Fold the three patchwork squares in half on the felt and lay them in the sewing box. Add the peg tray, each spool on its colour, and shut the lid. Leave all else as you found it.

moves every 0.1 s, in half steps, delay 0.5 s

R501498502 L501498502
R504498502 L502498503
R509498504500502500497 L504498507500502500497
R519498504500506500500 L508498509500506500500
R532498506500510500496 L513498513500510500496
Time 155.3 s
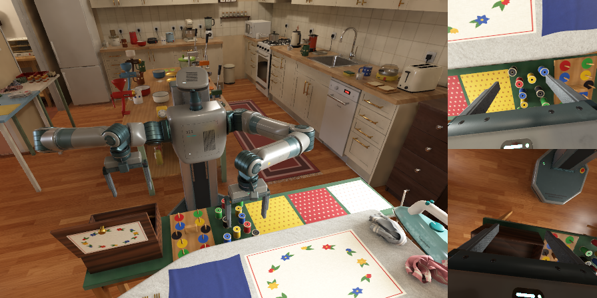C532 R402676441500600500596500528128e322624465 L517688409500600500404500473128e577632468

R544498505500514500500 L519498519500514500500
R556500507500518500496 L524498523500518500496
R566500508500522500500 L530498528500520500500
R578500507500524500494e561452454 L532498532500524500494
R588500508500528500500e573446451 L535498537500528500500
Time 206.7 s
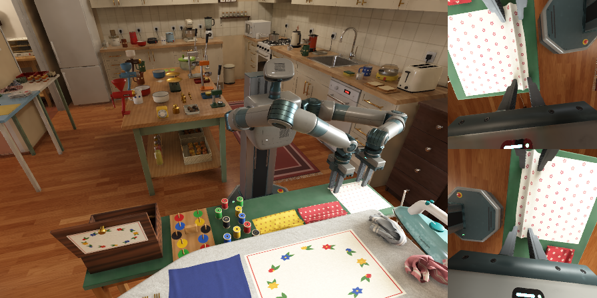C532 R631713476500600500525500403023e555605469 L669713486499600500474500597024e727656547

R498502497500500500496 L500502496500500500496
hold
R498502497500500500497 L499502498500500500497
R500502496 L499502498
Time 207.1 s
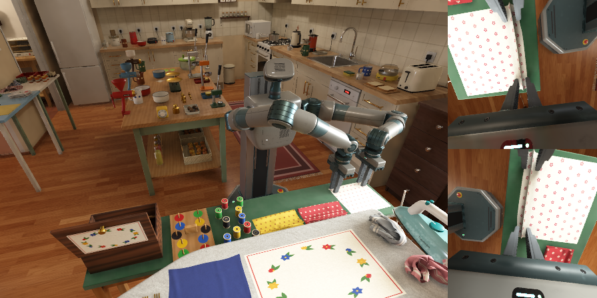C532 R631713475500600500525500403014e555605469 L669713485499600500474500597014e727656547

R500502496500500500495 L499502498500500500495
L500502496
hold
hold
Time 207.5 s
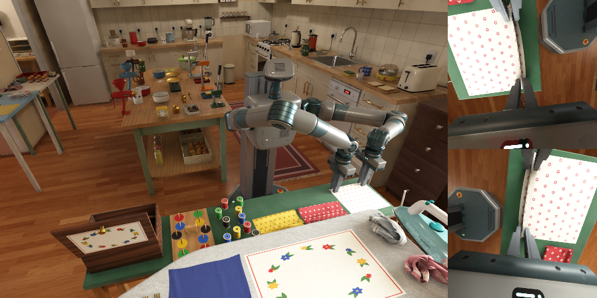C532 R631713475500600500525500403005e555606469 L669713485500600500474500597003e727656546

hold
hold
R498494497 L499494498
R498486494 L500486496
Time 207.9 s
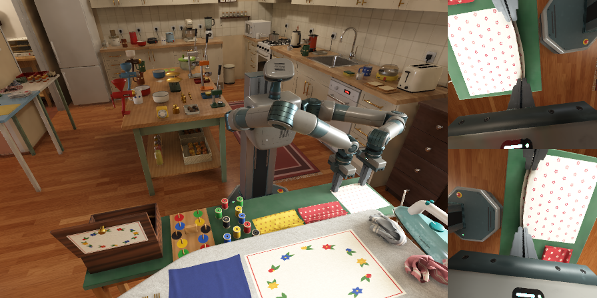C532 R631713474500600500525500403002e555606469 L669713484500600500474500597002e726656546

R499472491 L500472493
R499460491 L499460491
R501454490 L501454490
R500454486e493486504 L502454485
R503458479e495490503 L505458478
R506462472e497496502 L506462472
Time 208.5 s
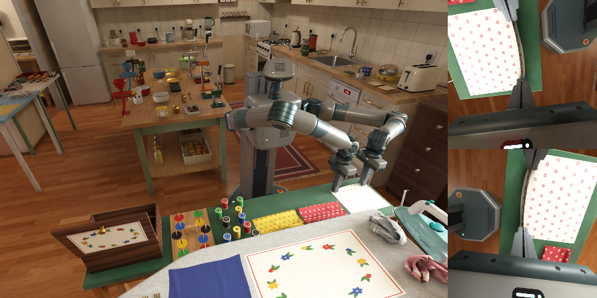C532 R631713474500600500525500403002e555606469 L670713484499600500474500597002e726656546

R508468464e499504498 L508466464
R510470456 L508468457
R509476451 L510474453
R509482451 L511482450
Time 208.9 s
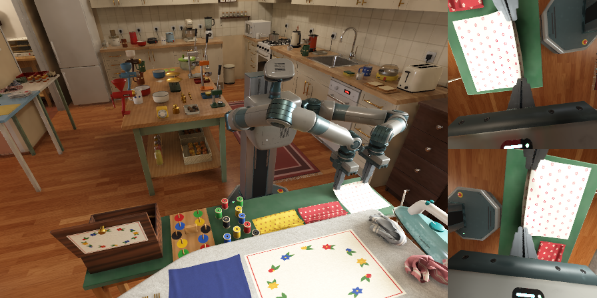C532 R632706472500600500525500403002e553603469 L670706482499600500474500597002e726653544

R509492451 L512492452e486494474
R509500454 L510500453e485498472
R510510456 L510508456e486502474
R508514457e515532490 L508514457e486506474
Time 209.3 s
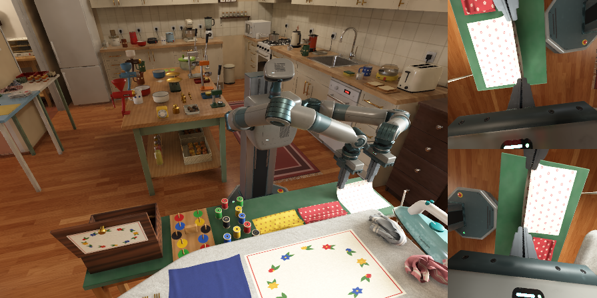C532 R633701466500600501525501403002e553603469 L672700476499600500474500597002e724650541

R508518460 L508518460
R507524462 L508522464
R506524468 L506522468
R504526473 L504526473
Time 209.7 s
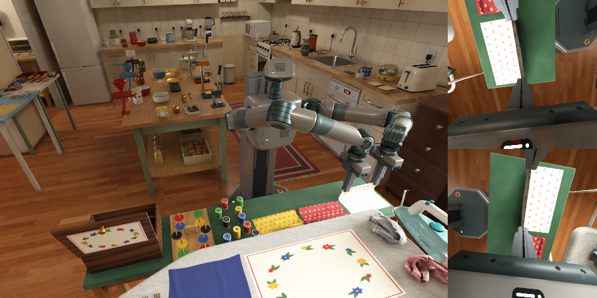C532 R635699458500600501525501403002e554606468 L674699468499600500474500597002e722649536

R505530478 L505530478
R504530481499500498500 L504532481
R503530482 L503528482
R503524482499500498510 L503524482500502500510
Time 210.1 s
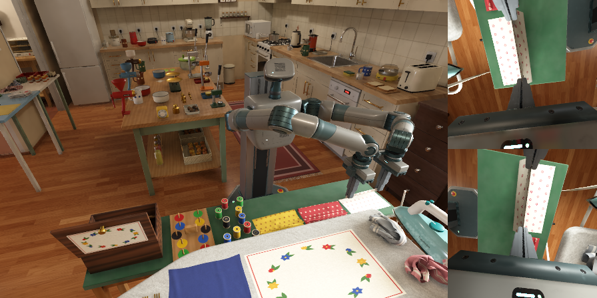C532 R637702451500600501525501403002e556610467 L675702461499600500474500597002e719650532

R501516483499500498507 L501516483500500500507
R500510486500500500509 L502510485500500500511
R501506487 L501504487
R501504487500500500519 L502502489499500498519
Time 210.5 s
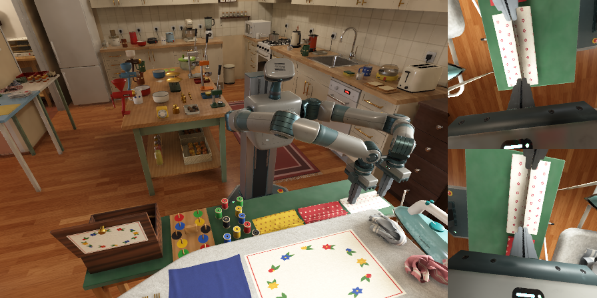C532 R638707447500600501525501403002e558615466 L677707457499600500474500597002e718652530

R502502489 L502502489
R501500487499500498506 L501500487499500498506
R501500487 L500500486
R502500485 L502498485
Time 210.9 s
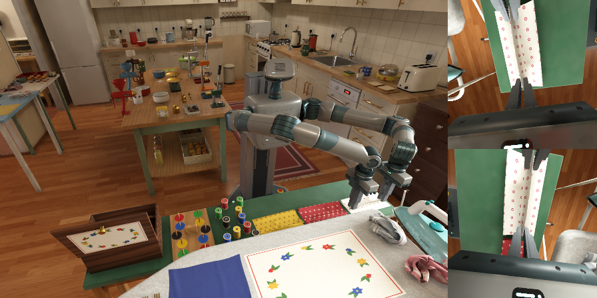C532 R639710444501600500525500403015e559618465 L677710454499600500474499597015e717654528

R503500482 L503498482
R504498476 L506498475
R505498471 L507498470
R506498468 L506498468
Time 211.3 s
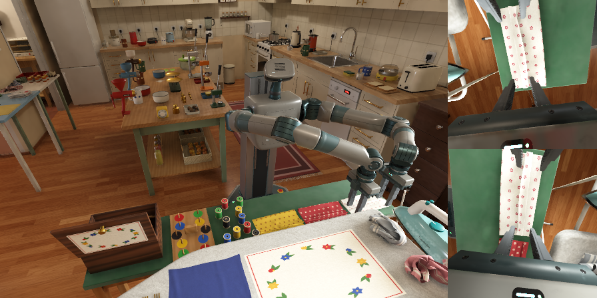C532 R639711442501600501525500403040e560620464 L678711452500600500474500597040e716654527

R505498471498500501500 L505498471
R503496479 L503496479
R500488486 L502488489
R500478488 L500478496
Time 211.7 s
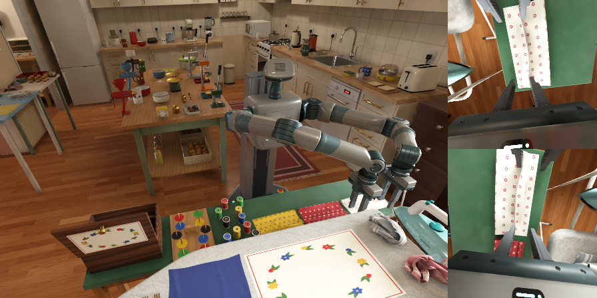C532 R640711439501600501525500403040e561622464 L679711449500600500475500597040e715655525

R500462496 L498466501
R498448501e502490503 L495454508e500474500
R495444508e499472510 L494452513
R493450511e499470510 L495456518
